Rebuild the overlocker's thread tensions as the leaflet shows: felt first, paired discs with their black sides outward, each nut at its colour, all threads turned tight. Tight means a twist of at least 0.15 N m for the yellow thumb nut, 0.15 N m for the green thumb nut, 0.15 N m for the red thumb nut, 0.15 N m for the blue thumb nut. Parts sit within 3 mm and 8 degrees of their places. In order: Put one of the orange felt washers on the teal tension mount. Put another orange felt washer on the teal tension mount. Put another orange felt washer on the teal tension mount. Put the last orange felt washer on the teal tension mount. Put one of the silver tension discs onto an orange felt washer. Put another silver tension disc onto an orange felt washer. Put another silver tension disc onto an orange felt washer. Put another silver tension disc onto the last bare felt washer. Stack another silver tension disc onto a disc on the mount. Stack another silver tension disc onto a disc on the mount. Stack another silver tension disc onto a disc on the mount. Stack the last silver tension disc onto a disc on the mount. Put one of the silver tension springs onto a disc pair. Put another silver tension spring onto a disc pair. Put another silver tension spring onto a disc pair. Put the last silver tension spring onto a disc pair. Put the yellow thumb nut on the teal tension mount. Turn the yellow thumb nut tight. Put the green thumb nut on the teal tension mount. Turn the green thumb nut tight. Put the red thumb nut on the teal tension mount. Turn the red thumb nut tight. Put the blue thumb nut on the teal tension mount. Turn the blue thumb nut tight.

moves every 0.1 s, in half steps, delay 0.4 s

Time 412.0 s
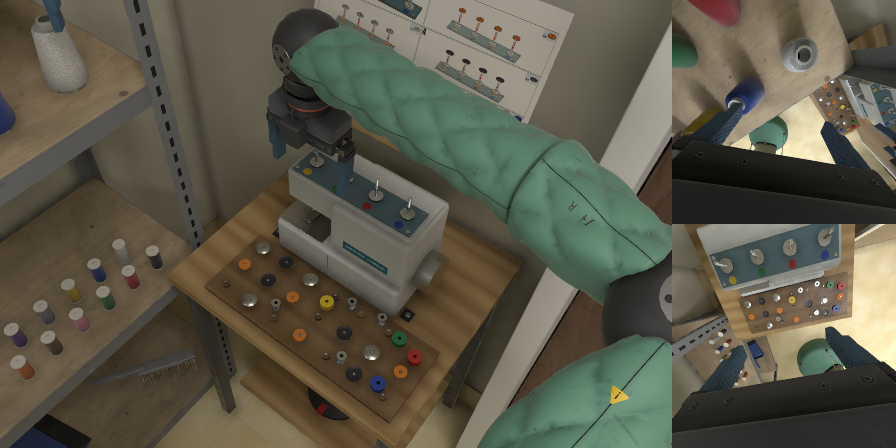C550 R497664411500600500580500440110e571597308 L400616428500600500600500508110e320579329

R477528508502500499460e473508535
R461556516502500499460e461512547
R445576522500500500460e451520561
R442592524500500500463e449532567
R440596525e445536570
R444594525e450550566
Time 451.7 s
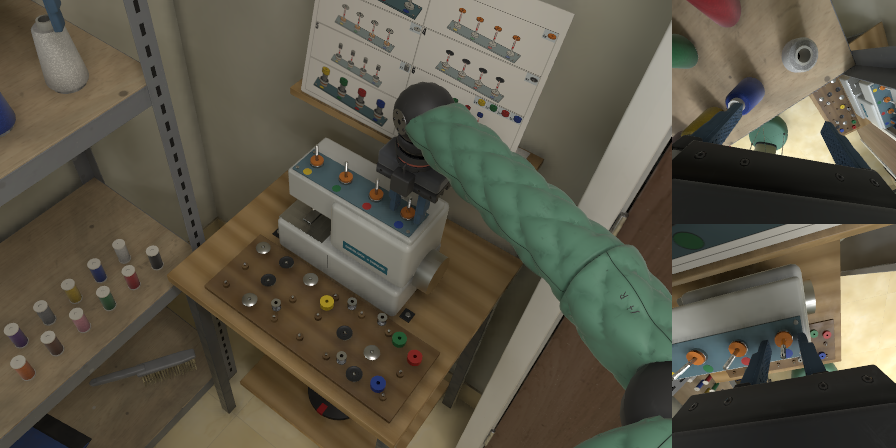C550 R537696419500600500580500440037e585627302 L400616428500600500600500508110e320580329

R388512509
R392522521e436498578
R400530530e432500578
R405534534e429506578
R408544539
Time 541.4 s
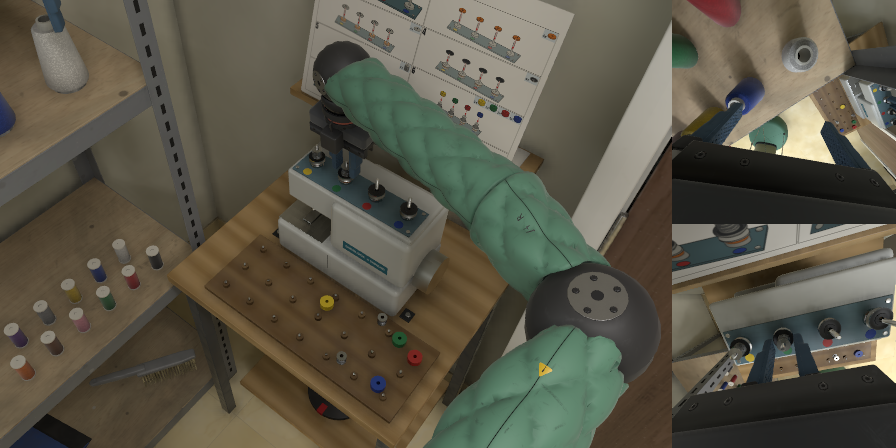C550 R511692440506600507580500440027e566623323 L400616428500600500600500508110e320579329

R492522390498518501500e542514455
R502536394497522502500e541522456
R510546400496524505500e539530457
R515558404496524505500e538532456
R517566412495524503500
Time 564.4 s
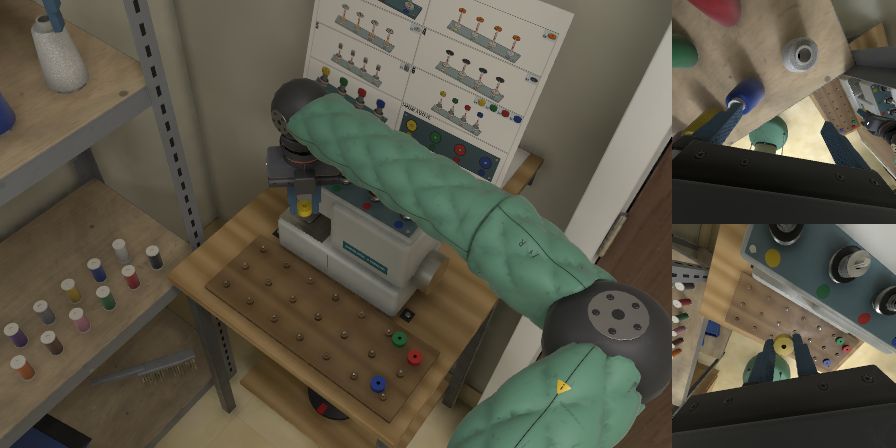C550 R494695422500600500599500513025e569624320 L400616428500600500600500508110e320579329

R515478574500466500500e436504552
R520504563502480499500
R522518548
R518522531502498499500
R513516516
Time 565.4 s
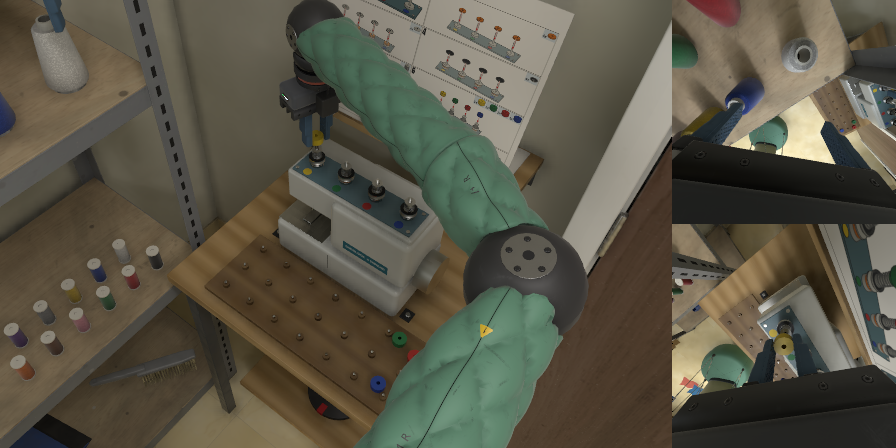C550 R498684450500600500584500555025e553623334 L400616428500600500600500508110e320579329

R499504496
R499510496
R499514496
R498510497
hold
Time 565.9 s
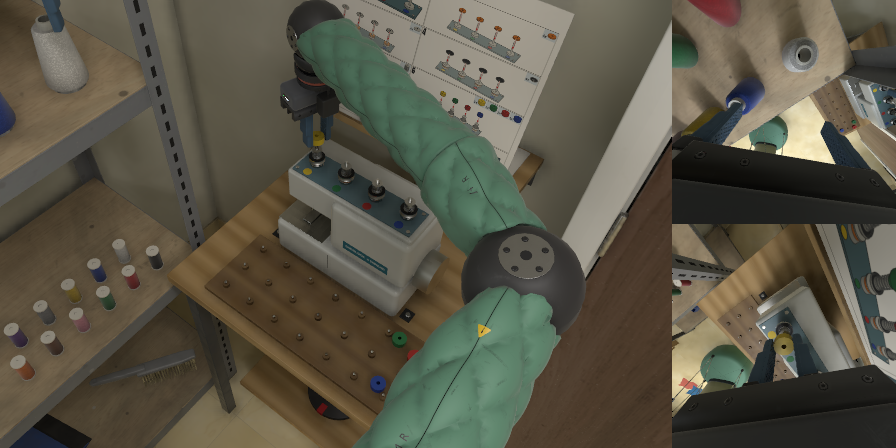C550 R498685451500600500584500555025e552623335 L400616428500600500600500508110e320579329

hold
R498498497500542500500e479506516
R498498497500584500500
R498498497500604500500e478500517
R498498497500604500500
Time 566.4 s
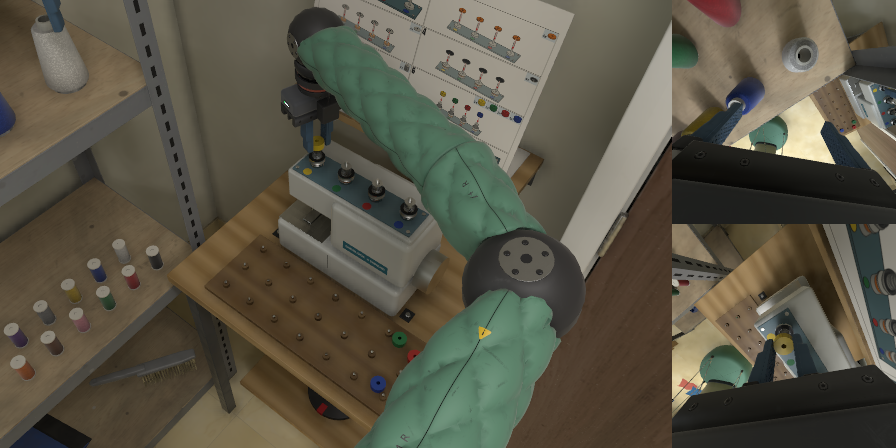C550 R498687451500600500584500555024e553624335 L400616428500600500600500508110e320579329

R498498497500604500500e478502517
R498498497500606500500
R498498497500602500500e478504517
R499498498500602500500
R499498498500602500500e474500519
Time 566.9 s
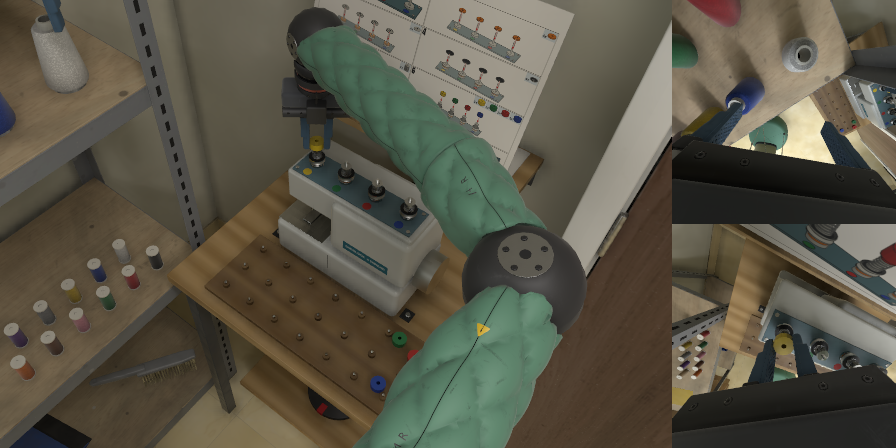C550 R498687451500600500600500493024e552623334 L400616428500600500600500508110e320579329

R499498498498606501500
R499498498500604500500e474500519
R499498498500604500500
R499498498500606500500e477498515
R499496498500604500500
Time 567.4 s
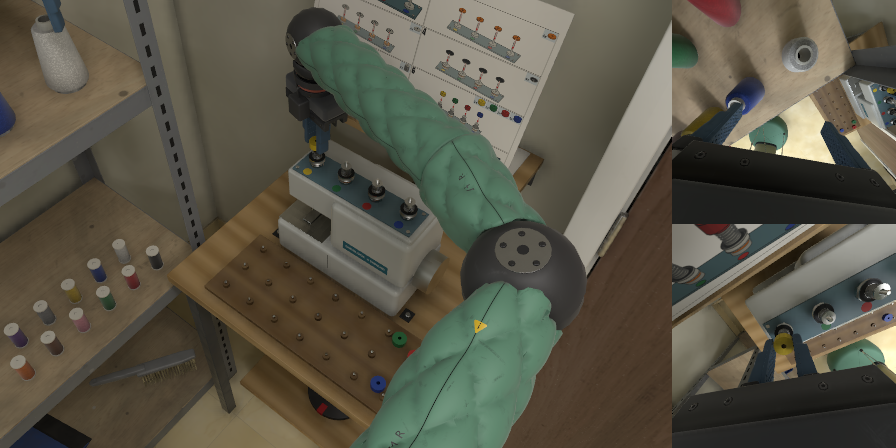C550 R498687451500600500554500416024e552620335 L400616428500600500600500508110e320579329

R499496498500604500500
R499496498500596500500e477500515
R499496498500562500500
hold
R499496498500504500500
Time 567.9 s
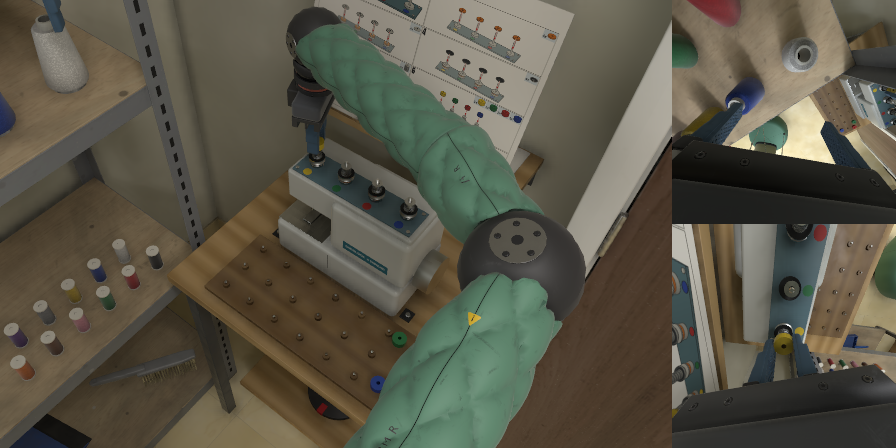C550 R498687451500600500464500407024e550617335 L400616428500600500600500508110e320579329

hold
R499496498500500500510
R499496498500500500508
hold
hold
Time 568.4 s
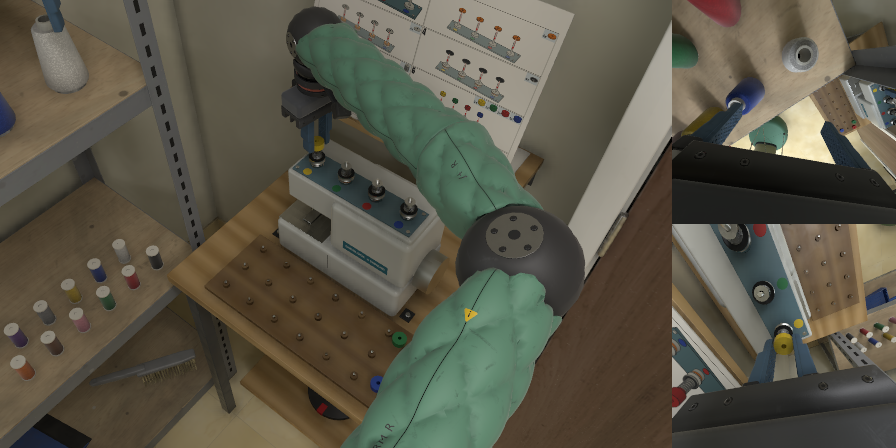C550 R498687451500600500426500433024e550616335 L400616428500600500600500508110e320579329

R498496497502492499500
R498494497502454499500
R498494497500412500500e483526518
R498496497500388500500
R499498496500384500500e486522514
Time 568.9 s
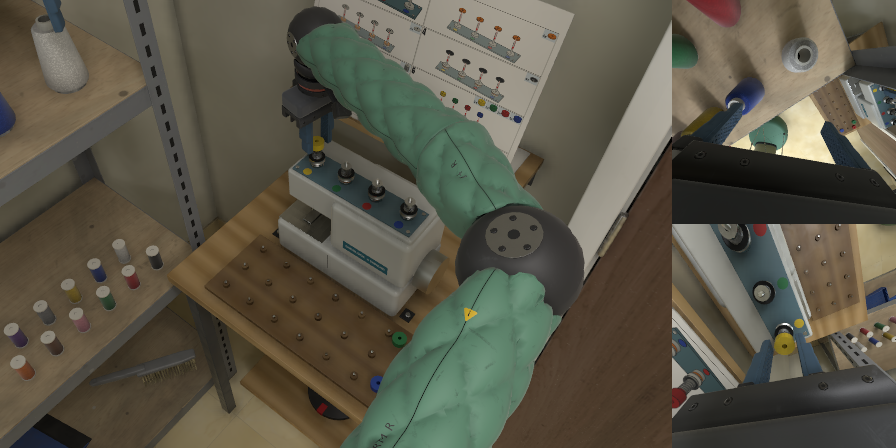C550 R498688451500600500426500433032e550616335 L400616428500600500600500508110e320579329

R499498496500384500500
R499494498500382500500e482522517
R498496497500384500500
R498494497502382499500e483522518
R499496496502382499500
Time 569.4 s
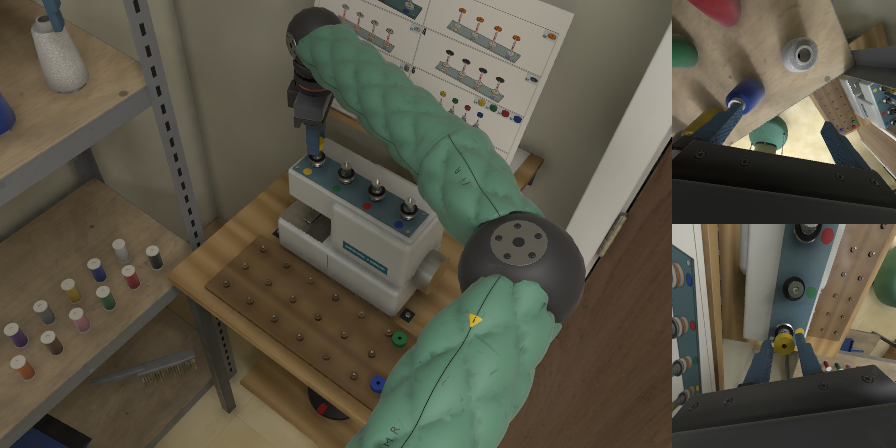C550 R498688451500600500489500401032e551618335 L400616428500600500600500508110e320579329

R499496498500384500500e482522517
R498498497500384500500
R496496498500384500500e480520518
R498496497500382500500
R498496497502384499500e480514518
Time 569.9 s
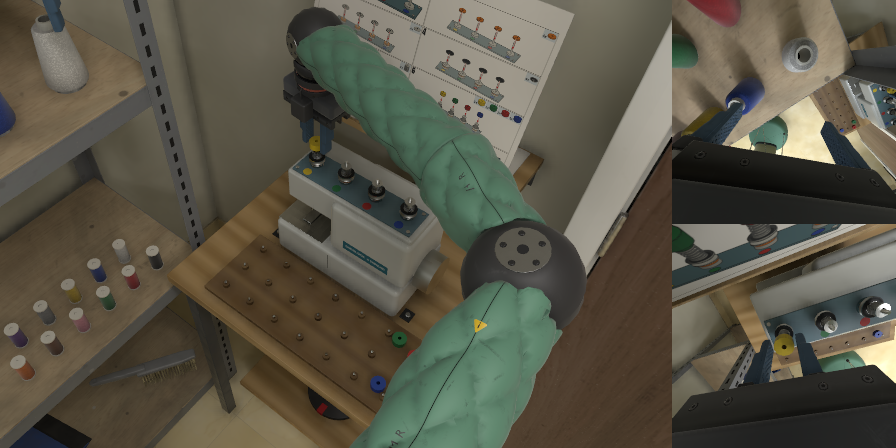C550 R498687451500600501581500441032e552621334 L400616428500600500600500508110e320579329

R501496497502382499500
R499494498502384499500
R498496497500382500500e480520518
R498496497500386500500
R498494497502386499500e480514518
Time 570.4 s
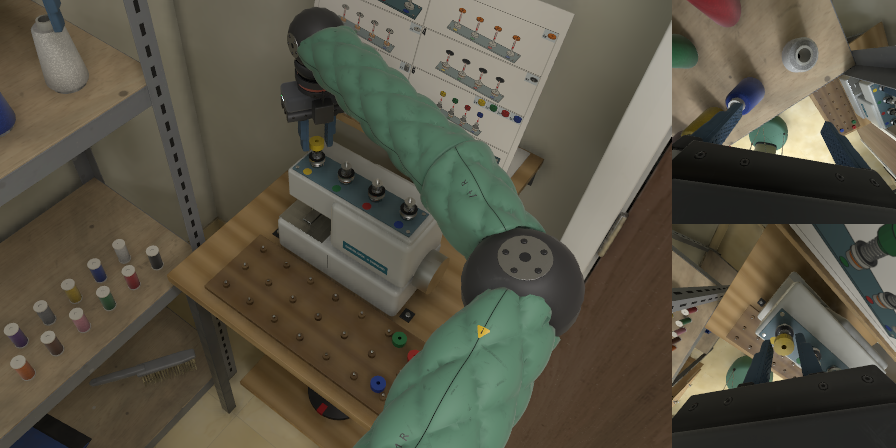C550 R498688451500600500591500541032e552624335 L400616428500600500600500508110e320579329

R498496497502386499500
R498496497502382499500e480514518
R499498498500384500500
R499496498500384500500
R498498497500386500500e481518515
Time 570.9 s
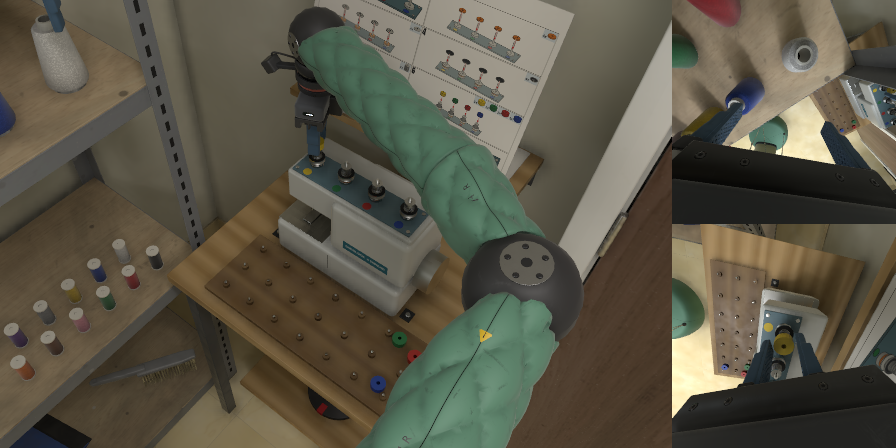C550 R498687451499600500512500599032e553626335 L400616428500600500600500508110e320579329

R499496498502386499500
R498494497502384499500e481512515
R498496497502382499500
R498494497500390500500e481516515
R499496498500430500500
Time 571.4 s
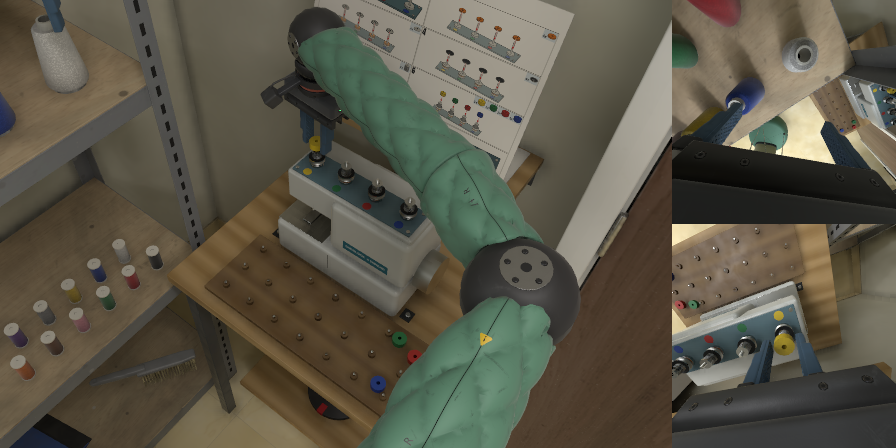C550 R498688451499600499420500560032e553628335 L400616428500600500600500508110e320579329

hold
R498498497500496500500
hold
R498494497500500500493
hold
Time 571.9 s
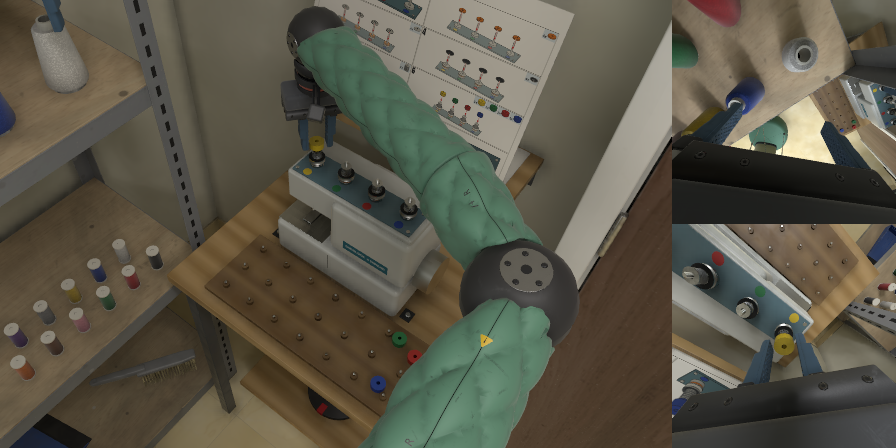C550 R498687451500600500404500472032e553630335 L400616428500600500600500508110e320579329

hold
R499496498500500500493
hold
R499496498502500499493
R499496498500508500500
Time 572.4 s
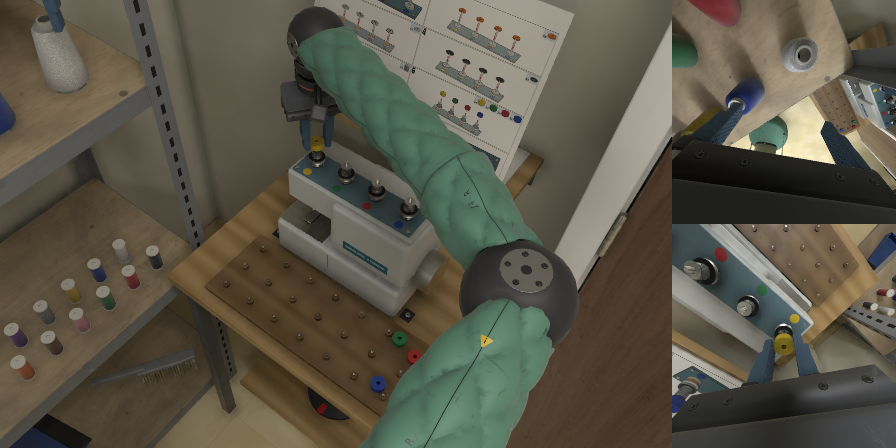C550 R498687451500600500404500470026e553630335 L400616428500600500600500508110e320579329

R499496498500544500500e480502513
R499496498500584500500
R499496498500606500500
R499496498500610500500e479504516
R499496498500610500500
R499496498500610500500e480498513
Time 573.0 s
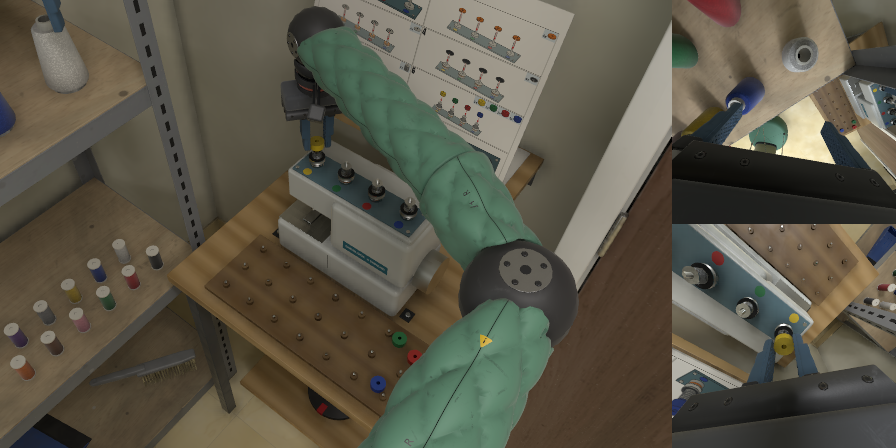C550 R498687451500600500402500482025e553629335 L400616428500600500600500508110e320579329

R499496498500612500500
R499496498500610500500
R499496498500608500500e479504516
R499496498500608500500
R499496498499610498500e477498515
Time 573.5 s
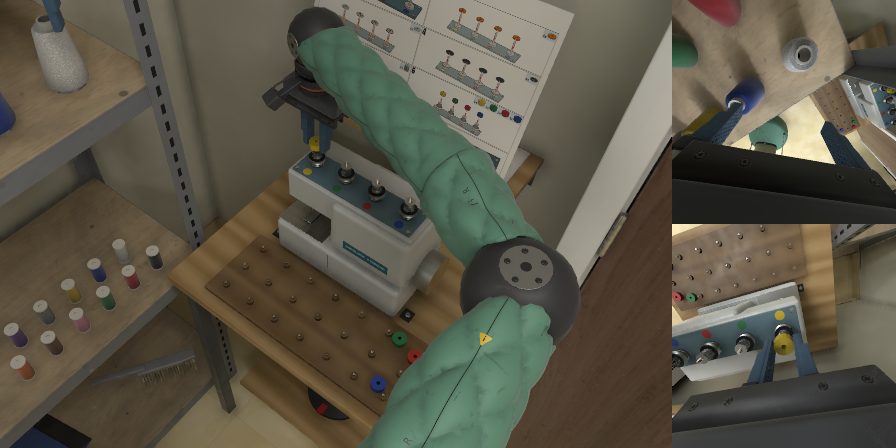C550 R498687451499600500428500569025e553628335 L400616428500600500600500508110e320579329

R499496498499610498500
R499496498500610500500e480500513
R499498498500608500500
R499498498500610500500e480502513
R499496498500610500500
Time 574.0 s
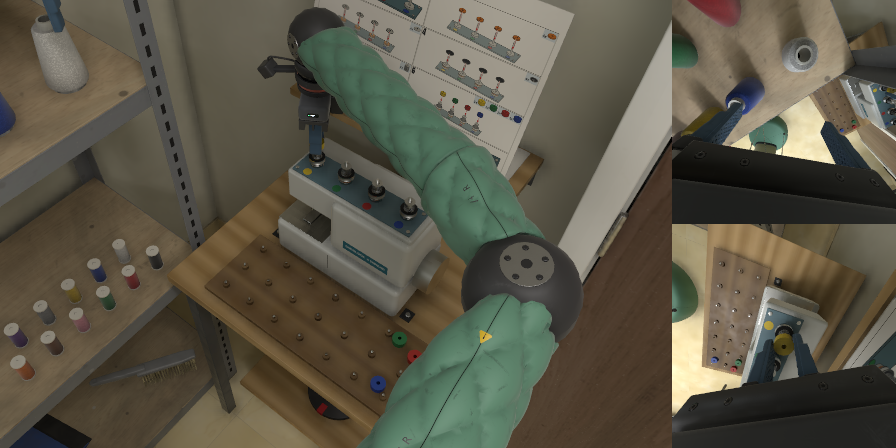C550 R498687451500600500518500598025e553626335 L400616428500600500600500508110e320579329

R499496498500610500500e480502513
R499496498500608500500
R499496498500608500500e478500514
R499496498500610500500
R499496498500610500500e478500514
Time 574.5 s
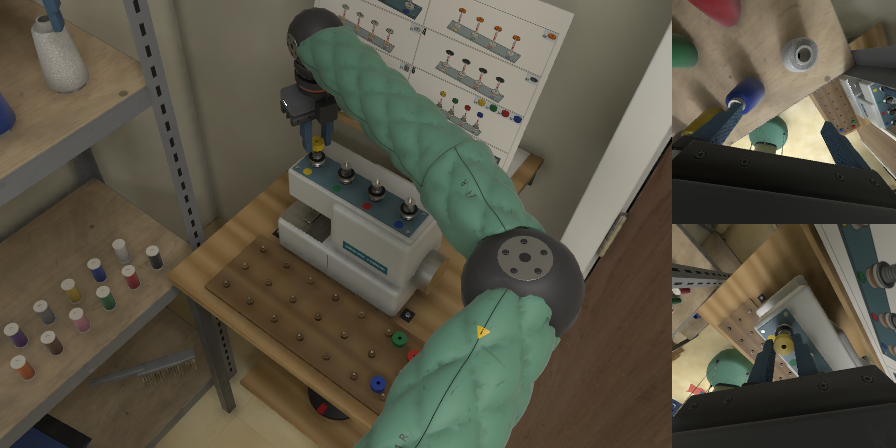C550 R498688451500600500592500540025e552624335 L400616428500600500600500508110e320579329

R499496498500610500500
R499496498500610500500e477498515
R499496498500608500500
R499496498500610500500e477498515
R499496498500610500500
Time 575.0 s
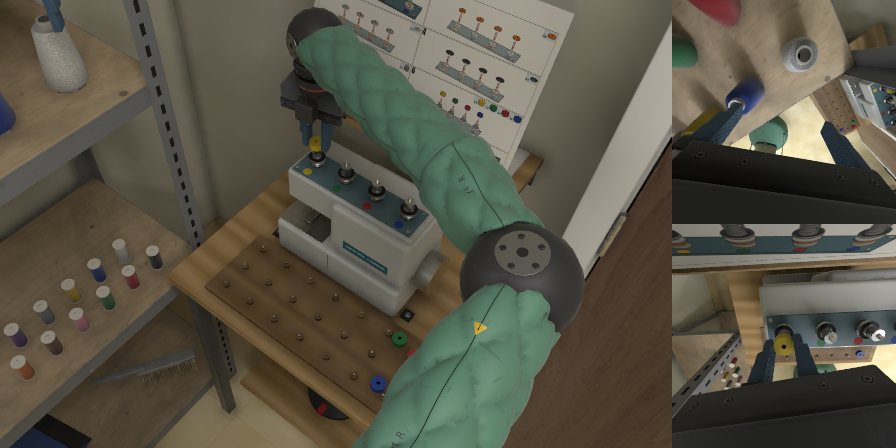C550 R498688451500600500585500447025e552622335 L400616428500600500600500508110e320579329

R499496498500610500500e478500514
R499496498500612500500
R499496498500610500500e477498515
R499496498500602500500
R499496498500564500500
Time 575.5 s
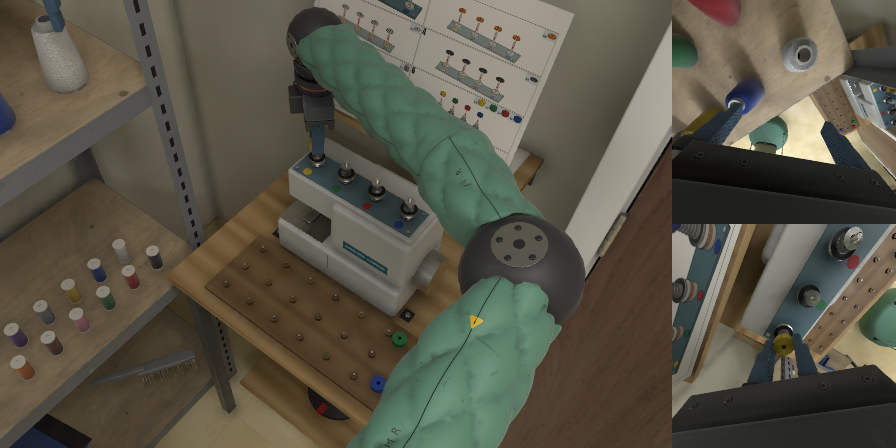C550 R498688451500600500504500400025e551619335 L400616428500600500600500508110e320579329

R499496498500526500500
hold
hold
R499496498500498500510
R499496498500498500507
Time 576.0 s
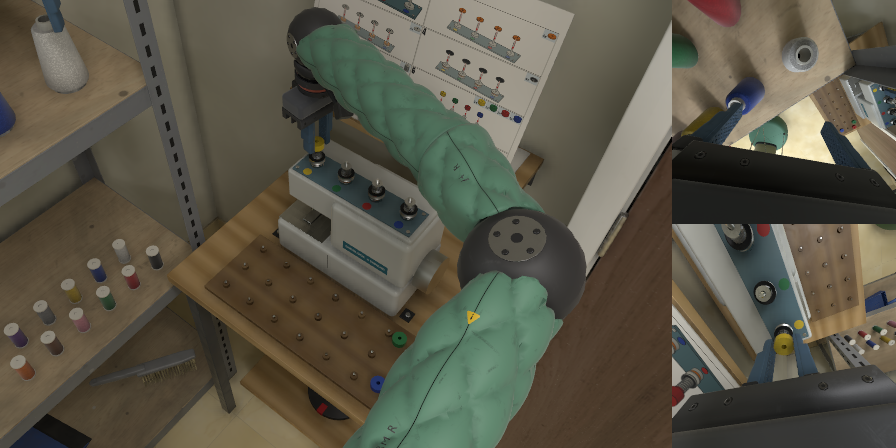C550 R498688451500600500427500432025e550617335 L400616428500600500600500508110e320579329

hold
hold
R497494495500492500500
R498494497500456500500e481514515
R499496496500418500500
